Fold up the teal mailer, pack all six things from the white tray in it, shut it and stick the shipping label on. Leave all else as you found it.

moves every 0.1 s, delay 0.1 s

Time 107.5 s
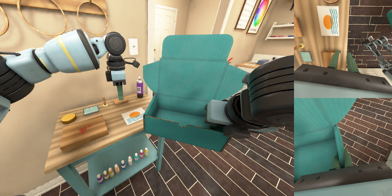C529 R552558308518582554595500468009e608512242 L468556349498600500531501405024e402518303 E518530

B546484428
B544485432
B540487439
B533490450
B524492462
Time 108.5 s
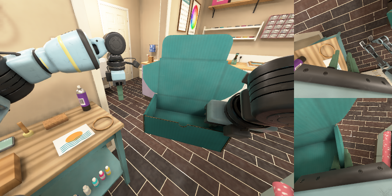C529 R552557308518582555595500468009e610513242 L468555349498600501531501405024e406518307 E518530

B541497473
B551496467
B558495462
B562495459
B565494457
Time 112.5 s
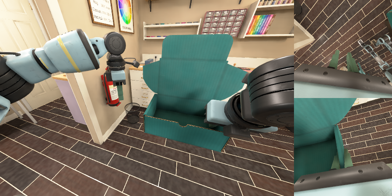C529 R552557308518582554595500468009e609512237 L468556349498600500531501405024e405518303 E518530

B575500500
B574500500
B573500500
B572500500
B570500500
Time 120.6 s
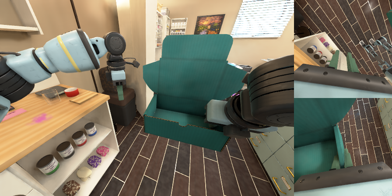C529 R552558308518582554595500468009e608512240 L468556349498600500531501405024e403518303 E518530

B525492476
B516495485
B507498494
B504500499
B509500499
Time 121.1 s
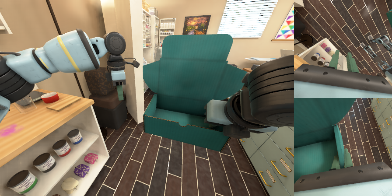C529 R552558308518582554595500468009e610512241 L468556349498600500531501405024e406518307 E518530

B518500498
B527500498
B535500497
B541500496
B547500496
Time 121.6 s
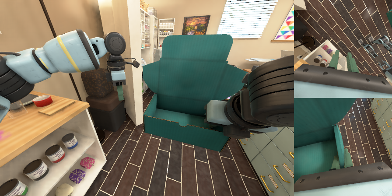C529 R552557308518582554595500468009e609512239 L468556349498600501531501405024e405518305 E518530

B553499496
B558499495
B562500494
B566500494
B569499494
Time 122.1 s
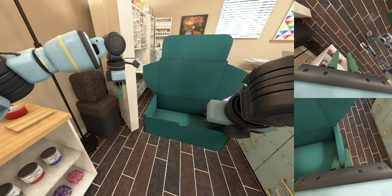C529 R552557308518582554595500468009e609512238 L468556349498600501531501405024e405518303 E518530

B571499494
B572500494
B572500494
B571499494
B569499494
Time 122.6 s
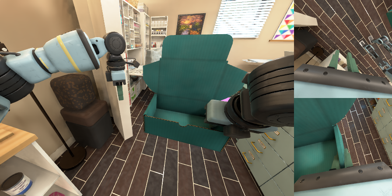C529 R552557308518582554595500468009e609512238 L468556349498600500531501405024e405518303 E518530

B566499494
B563500494
B559500495
B554500496
B549500496
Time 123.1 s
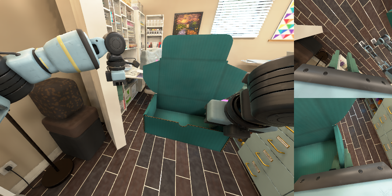C529 R552558308518582554595500468009e609512238 L468556349498600500531501405024e405518304 E518530

B543500496
B536499497
B528499498
B520500498
B513500498
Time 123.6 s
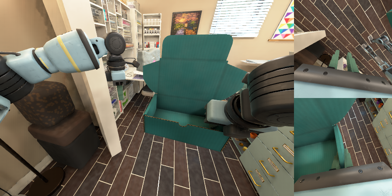C529 R552558307518582554595500468009e609512240 L468556349498600500531501405024e405518305 E518530

hold
B503502497
B505505491
B510507483
B516510475
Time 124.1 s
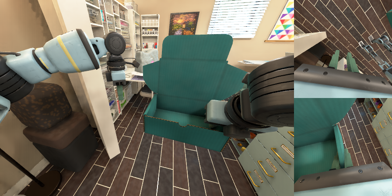C529 R552557308518582555595500468009e610512242 L468556349498600501531501405024e406518306 E518530

B521513468
B524516462
B528518456
B532521450
B535523444
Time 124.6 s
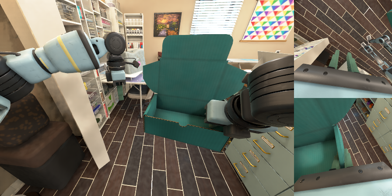C529 R552557308518582555595500468009e610512242 L468556349498600501531501405024e405518304 E518530

B539524439
B542526434
B545528430
B547529426
B549530423
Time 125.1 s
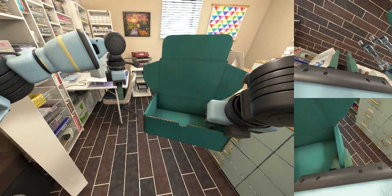C529 R552557308518582555595500468009e610512242 L468556349498600500531501405024e404518302 E518530

B551531420
B553532418
B554532416
B554532415
B555533415
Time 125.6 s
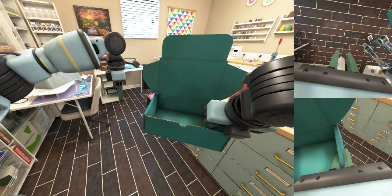C529 R552557308518582554595500468009e610512242 L468556349498600500531501405024e404518301 E518530

B554533415
B554532416
B553532418
B551531420
B549530422
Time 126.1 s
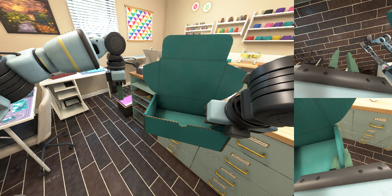C529 R552557308518582554595500468009e610512242 L468556349498600500531501405024e404518301 E518530

B547529426
B545528430
B542526434
B539524439
B535522444
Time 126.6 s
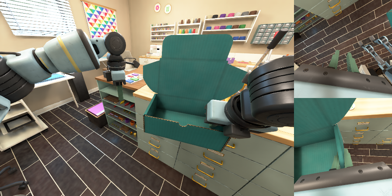C529 R552558307518582554595500468009e610512241 L468556349498600500531501405024e405518302 E518530

B531521450
B528519455
B524516462
B519513469
B515510476
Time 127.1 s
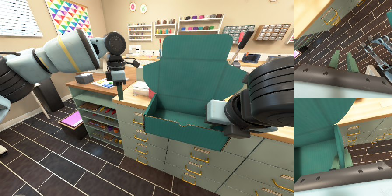C529 R552558307518582554595500468009e610512241 L468556349498600500531501405024e406518304 E518530

B511507482
B506504489
hold
hold
hold
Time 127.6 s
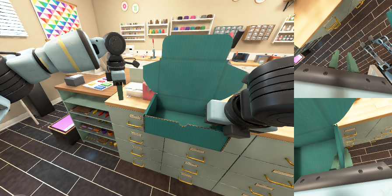C529 R552558308518582554595500468009e610512241 L468556349498600500531501405024e406518307 E518530

hold
hold
hold
B500502500
B501505500
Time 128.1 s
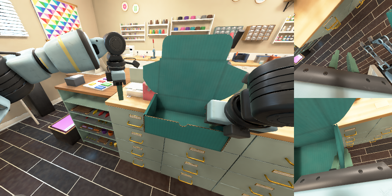C529 R552558308518582554595500468009e610512241 L468556349498600500531501405024e406518307 E518530

B502509500
B503513500
B504516500
B505519501
B506522501
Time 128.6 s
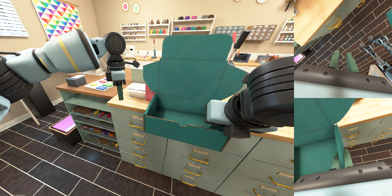C529 R552557308518582554595500468009e611512241 L468556349498600500531501405024e407518306 E518530

B506525501
B507527500
B507530500
B508532500
B508534501
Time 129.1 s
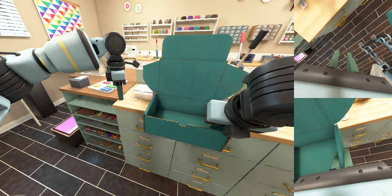C529 R552558308518582554595500468009e611512240 L468556349498600500531501405024e408518306 E518530

B509535501
B509537501
B510538501
B510539501
B510539500
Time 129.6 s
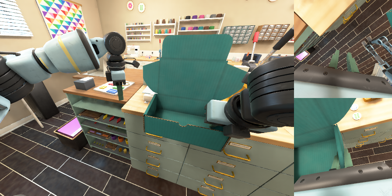C529 R552557308518582554595500468009e612512240 L468556349498600500531501405024e408518306 E518530

B509539500
B509539501
B510539501
B510539501
B509538501
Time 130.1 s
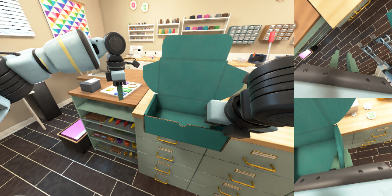C529 R552557308518582554595500468009e612512240 L468556349498600500531501405024e408518306 E518530

B509536501
B509534500
B508532500
B507530501
B507528501
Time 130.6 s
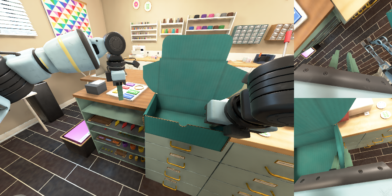C529 R552558308518582554595500468009e611512240 L468556349498600500531501405024e408518306 E518530

B506525500
B505522500
B505519501
B504517501
B503513500
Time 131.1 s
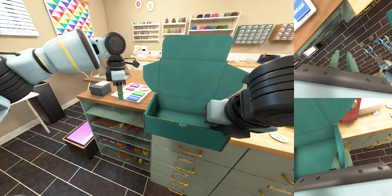C529 R552557308518582554595500468009e611512240 L468556349498600500531501405024e407518306 E518530

B503510500
B502506500
hold
B504503500
B513506500
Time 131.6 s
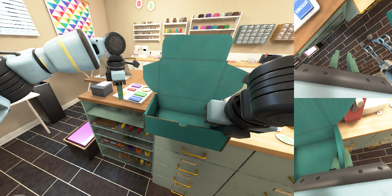C529 R552557308518582554595500468009e610512241 L468556349498600500531501405024e406518307 E518530

B524511500
B535516500
B545521500
B552524501
B556526501
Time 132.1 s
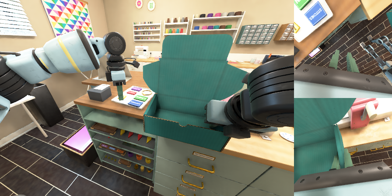C529 R552557308518582555595500468009e610512238 L468556349498600501531501405024e406518304 E518530

B558527501
B559527500
B558526500
B554524500
B548522501
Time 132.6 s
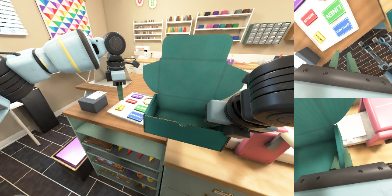C529 R552558308518582554595500468009e610512237 L468556349498600500531501405024e407518303 E518530

B541519501
B532515500
B521510500
B510504500
hold
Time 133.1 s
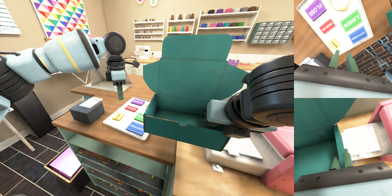C529 R552558307518582554595500468009e610512240 L468556349498600500531501405024e406518305 E518530

hold
hold
hold
hold
hold
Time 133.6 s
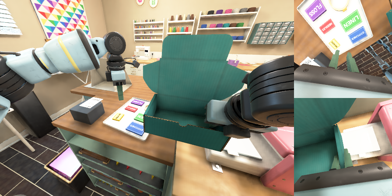C529 R552558308518582554595500468009e610512241 L468556349498600500531501405024e406518307 E518530

hold
R496504488
R491509475
R488512465
R487515462e500497498
R489523466e498500502
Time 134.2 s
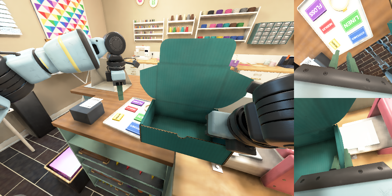C529 R549561298518582555595500468009e611512240 L468556349498600500531501405024e406518307 E518530

R491532473e498507508
R495540485e498516513
R498543495e498520514
R499537499
R500528499500499500500
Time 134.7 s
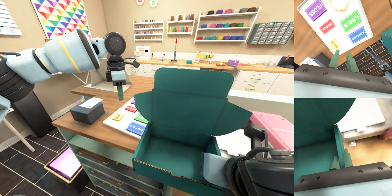C529 R545578287518582554595500468009e609518245 L468556349498600500531501405024e406518307 E518530

R500519500
R500513500
R500507500
hold
hold
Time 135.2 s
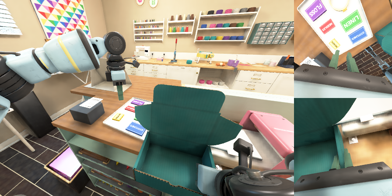C529 R545588287518582554595500469009e609524248 L468556349498600500531501405024e406518307 E518530

R500500500500500500500
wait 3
R500500500500500500515 L506507496500508497500
R500498501 L513516491500517494500
R501488503 L519525487499526490500
R501474503498500500500 L523530484498532488500
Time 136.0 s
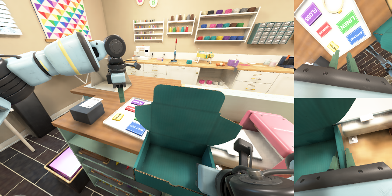C529 R545588287517582554595500469024e609524248 L471559347502600500519500402024e405521307 E518530

R500460497492500502500 L524531482499534487500e493521503
R500450490487498503500 L523529482499532487500e494519502
R512454484483488502500 L518523485499525490500
R526464480480477500500e529504463 L512516490499518493500
R536476478480470498500 L507508495
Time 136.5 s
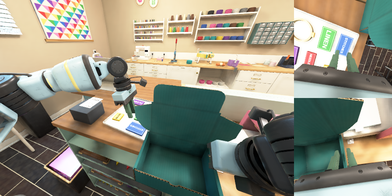C529 R547567284512591540597498476024e614514238 L482574338521597491463499407024e402531309 E518530

R540484479481466497500 L503503498500503499500
R540488480482466497500 L500500500
R540489480482467498500
R534491484485473498500
R525493488489481498500
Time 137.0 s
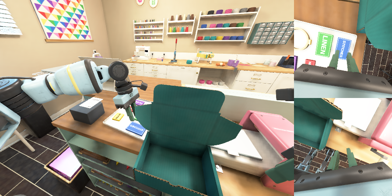C529 R567557273499599510593497536024e626522221 L484576336523597489455500411024e402533309 E518530

R514496493494489498500
hold
hold
hold
hold
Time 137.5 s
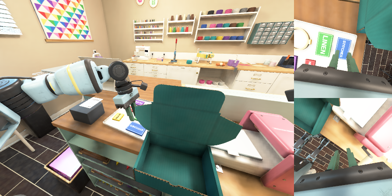C529 R574555269500600500585500553024e627524219 L484576336523597489455500411024e402533309 E518530

hold
L500499499
L500499497
hold
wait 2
L501510500500500500540
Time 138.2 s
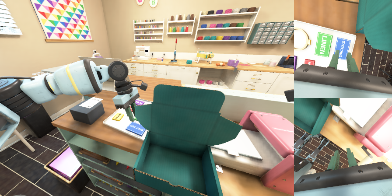C529 R574555269500600500585500553024e627524219 L484576336523597489455500411024e402533309 E518530

L503520499
L503527499
L503528499
L502524500
L500518500
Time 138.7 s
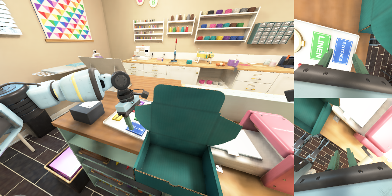C529 R574555269500600500585500553024e627524219 L485586335523597488455500411064e402538310 E518530

L500509500
L500503500
hold
hold
L500500500500500500460
L500500500500500500460
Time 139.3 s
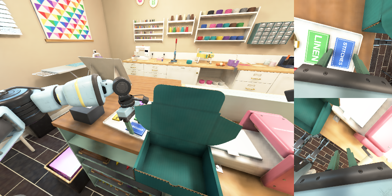C529 R574555269500600500585500553024e627524219 L485591335523597489455500411064e402540310 E518530

L500500500500500500460
L500500500500500500490
L500500500500500500490
L500500500500500500490
L500497500
L500486500e502491500
L498473500500499500500e500484499
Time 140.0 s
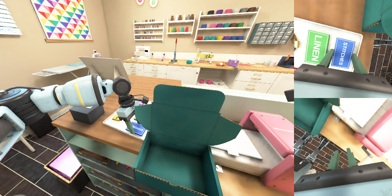C529 R574555269500600500585500553024e627524219 L485590335523597489455500411057e402540310 E518530

Re500499499 L490461501500494500500
L479455502499487500500
L466457503500477500500
L457469500500468500500
L463480490500463500500
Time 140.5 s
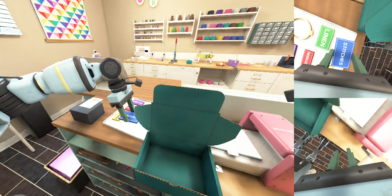C529 R574555269500600500585500553024e627523219 L477571336525597493474500404057e395531306 E518530

L475487478499461500500e469493477
L487494467499460501500
L494498460499459501500
L500500459500460501500
L505499460500462500500
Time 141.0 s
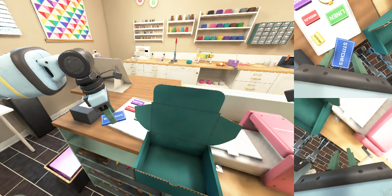C529 R574555269500600500585500553024e627523219 L464564324523597512545500410057e379528295 E518530

L519500462499465500500e519478508
L536500464499469500500
L550500471500476500500e559477529
L557500479500484500500e567483529
L559500483499488500500
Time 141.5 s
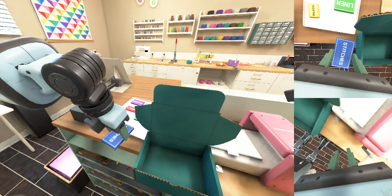C529 R574555269500600500585500553024e627523219 L478564304512596523587501451057e394517302 E518530

L558501484500490499500
L551515487500492499500
L540532491500493499500
L523545496e530515508
L508551499e514520508
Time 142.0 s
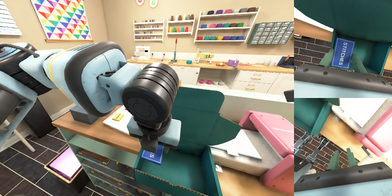C529 R574555269500600500585500553024e627523219 L505571296508597525594501467057e428514309 E518530

L500544500
L499532500500500500500
L500518501
hold
hold
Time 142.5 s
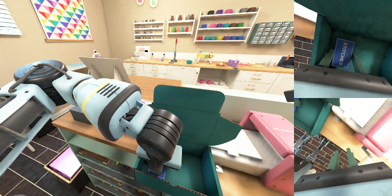C529 R574556269500600500585500553024e627523219 L508591295508597524595500468057e434523312 E518530

hold
L500500500500500500514
L500500500500500500511
hold
hold
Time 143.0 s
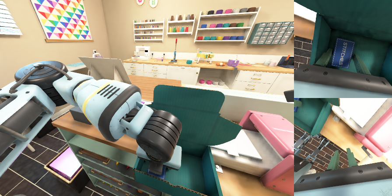C529 R574556269500600500585500553024e627523219 L508591295508597524595500468068e434523313 E518530

L500495500
L500484500
L500470500
L500456499
L495450500499500500500e488475490
